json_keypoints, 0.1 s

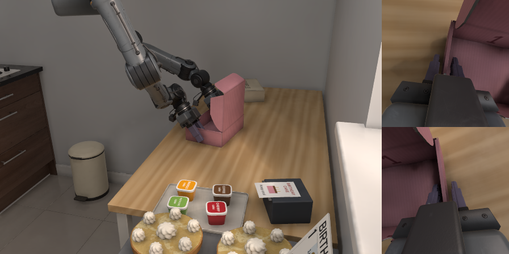R 399 -92 28, 47 -38 -79, -64 -77 0, 28. L 552 76 39, 49 -40 -77, -64 -77 -1, 28. Base. Camera 110 -1399 648, 17 90 -39, 98 -19 -2
{"right": {"points": [342.7, -45.7, 123.1, 414.4, -73.3, 27.9, 383.9, -110.4, 27.8]}, "left": {"points": [492.5, 124.7, 131.6, 536.6, 58.1, 38.9, 567.1, 94.9, 39.2]}, "base": [0.0, 0.0, 0.000]}

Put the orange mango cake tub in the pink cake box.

{"right": {"points": [340.9, -44.3, 153.8, 412.7, -71.9, 58.6, 382.1, -109.0, 58.4]}, "left": {"points": [490.6, 126.6, 161.1, 534.5, 59.8, 68.4, 565.0, 96.6, 68.7]}, "base": [0.2, 0.0, 0.000]}
